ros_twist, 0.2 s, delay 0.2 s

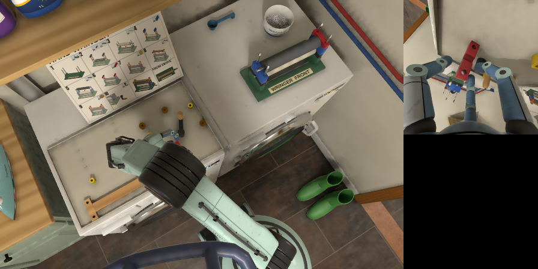R 424 44 69, 1 -65 -76, 100 2 -1, 38, tips 0 -47 146, 15 8 146, -15 8 147. Base. Camera 126 104 1125, 25 -15 -96, -51 -86 0

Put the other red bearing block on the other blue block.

twist: {linear: {x: 0.001, y: -0.005, z: 0.003}, angular: {x: 0.66, y: 0.04, z: 0.00}}
gripper: {position: 0.039}
thumb: {thumb_x: 0.000, thumb_y: 0.000, thumb_z: 0.000}
index: {index_x: 0.000, index_y: 0.000, index_z: 0.000}
middle: {middle_x: 0.000, middle_y: 0.000, middle_z: 0.000}
cmd_vel: {linear: {x: 0.000, y: 0.000}, angular: {z: 0.00}}
